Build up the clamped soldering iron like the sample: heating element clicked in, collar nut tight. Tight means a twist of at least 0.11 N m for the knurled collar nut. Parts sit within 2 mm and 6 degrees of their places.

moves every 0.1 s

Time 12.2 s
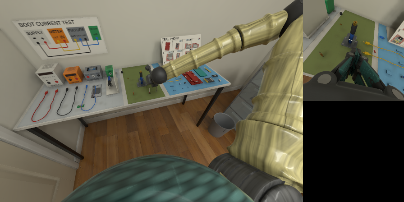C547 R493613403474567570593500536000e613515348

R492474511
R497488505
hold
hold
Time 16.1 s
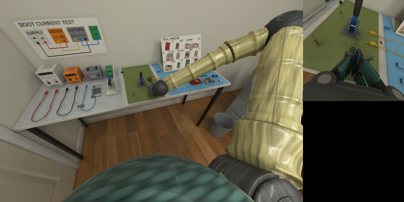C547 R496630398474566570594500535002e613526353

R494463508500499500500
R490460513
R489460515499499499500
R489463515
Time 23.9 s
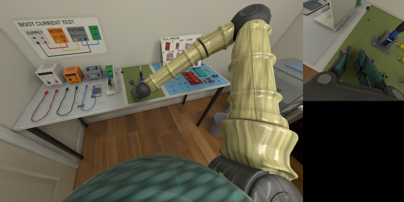C547 R467635391463570562586500551022e586525365

R498507503
R499504502
hold
hold
hold
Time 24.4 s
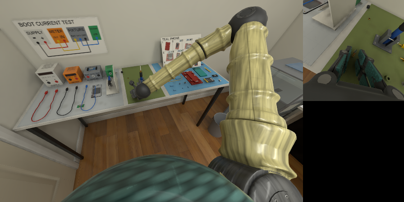C547 R467637392463569562586500551022e586526366

R499500500500500500478
hold
hold
hold
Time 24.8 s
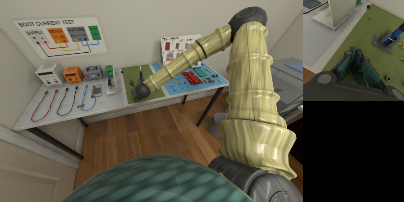C547 R466637392463569562586500551006e586526366

R500499499
hold
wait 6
R499490499
R499481499e501482492
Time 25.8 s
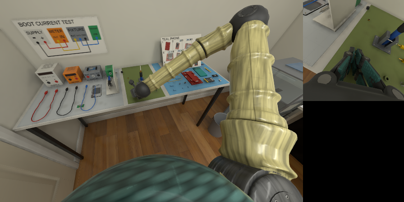C547 R466634391463569562586500551006e586525365

R499472499
R499468501500501500500
R503468508500502500500
R506469516500503500500
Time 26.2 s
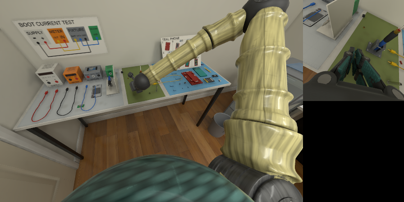C547 R467621394465569563587500549006e588516360

R509468525500504499500
R512467532500504499500
R513466536500504500500
R513466536500504500500
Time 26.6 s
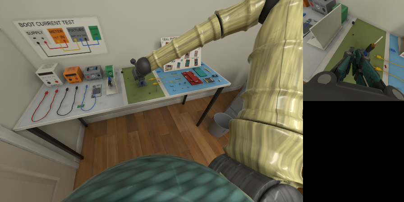C547 R472607408468570565590500544006e593508353

R512467535500504500500
R511469533501504500500
R511473528501504500500
R510478524500503500500
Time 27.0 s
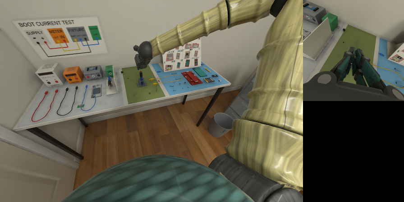C547 R477594422472569566592500539006e596502348

R507489519500502500500
R504498513
R502502507
hold
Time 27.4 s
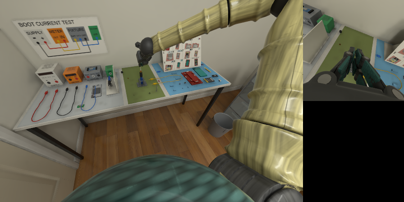C547 R479593427473569567593500538006e596502347

hold
hold
hold
R499502500
R499504499
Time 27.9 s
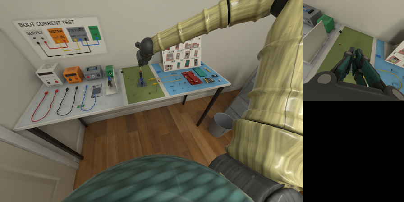C547 R479593427473569567593500538006e596503348

R499505499
R500505500
R500505500
R500505500
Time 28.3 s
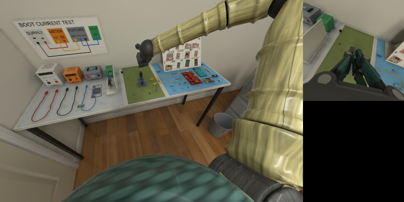C547 R479596427473569567593500538006e596504348

R500504500
R500504500
R499505499
R499505499
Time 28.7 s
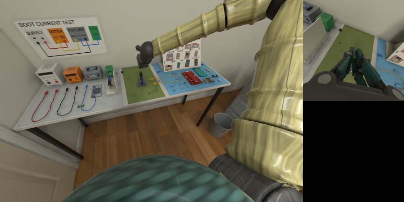C547 R479598427473569567593500538006e596505349

R499505500
R500505500
R500505500
R499505499
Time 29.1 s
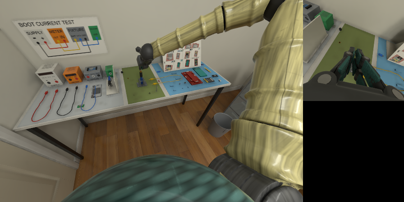C547 R479600427473569567593500538006e596506350

R499505499
R499504500
R500503500
hold
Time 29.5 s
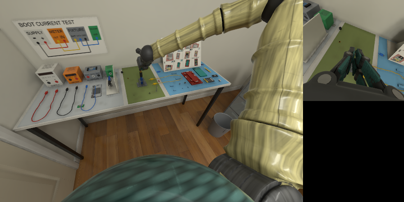C547 R479602427473569567593500538006e595507351

hold
hold
R499500500500501499526
hold
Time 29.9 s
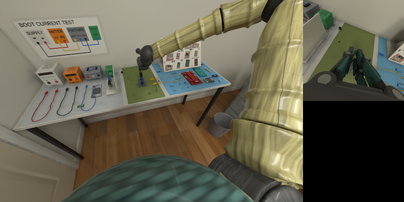C547 R478602427474569567593499537018e595507351

R499500500500500500500
hold
hold
hold
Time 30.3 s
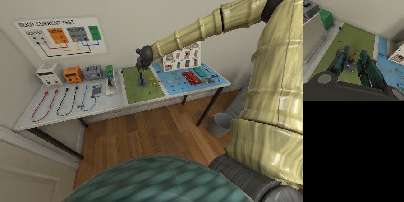C547 R478602427473569567593500537032e595507351

hold
R504498489
R509497479500500500507
R515498470
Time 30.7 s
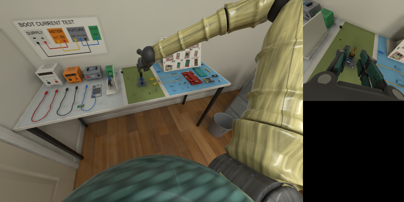C547 R481601421473569567593500537036e598506349

R520503466500501500500
R526512468500502500500
R532521472500503500500
R534525474501504500500
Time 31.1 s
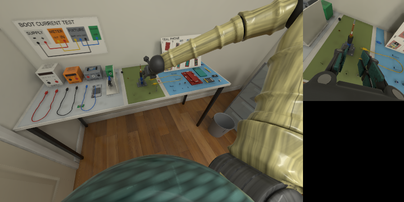C547 R494607408475568568594500534039e610509345

R534525474501504500500
R533526475501504500500
R530527479500504500500
R524529487500504500500
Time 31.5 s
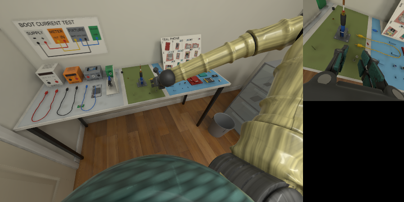C547 R507618398479567571596500529039e623519342

R517529494
R509526501500502499500
R503520505501502500500
R499511505
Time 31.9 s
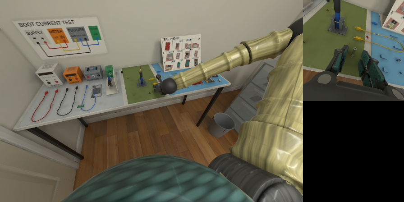C547 R511629398481567572597500526039e625527345

R499503502500501500500
hold
hold
hold
hold
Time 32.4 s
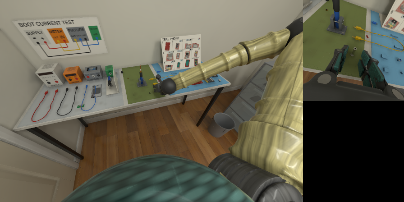C547 R511629399481567572597500525039e624527346

R499506504500500500486
R498512508
R497515510
R497514509
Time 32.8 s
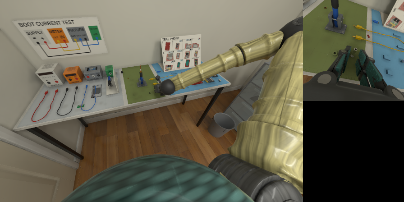C547 R510633402481567572597500525025e622529349

R498510507
R499507504
R500504502
hold
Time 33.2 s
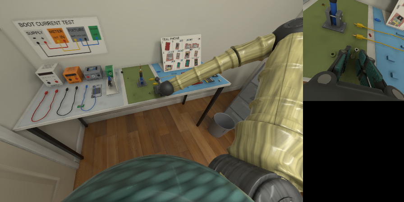C547 R510637404481567572597500525025e621531351

hold
hold
R499499500500500500475
hold
